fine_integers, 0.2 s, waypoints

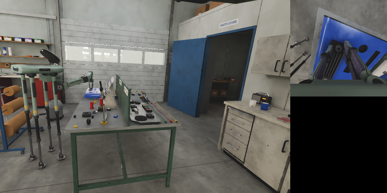R 831 126 102, 1 0 -100, 94 -34 1, 31. Base. Camera -826 -2176 629, 80 55 -23, 57 -82 6
83069,12648,10168,25721,17995,88,3058,0,0,0

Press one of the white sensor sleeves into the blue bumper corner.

82660,12360,11668,25759,17900,162,3061,12,21,1
